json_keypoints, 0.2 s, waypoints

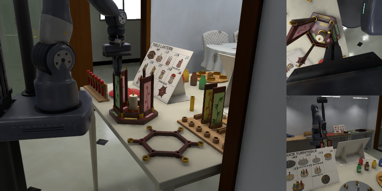R 284 179 214, 0 1 -100, -96 -27 0, 5. Base. Camera 216 -892 483, 16 93 -33, 99 -16 1
{"arm": {"points": [284.3, 178.1, 333.7, 296.3, 182.4, 213.7, 272.4, 175.7, 213.6]}, "base": [0.0, 0.0, 0.000]}

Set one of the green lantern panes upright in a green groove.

{"arm": {"points": [285.3, 178.2, 329.0, 294.2, 181.3, 209.0, 274.9, 176.0, 209.1]}, "base": [-0.3, -0.1, 0.000]}
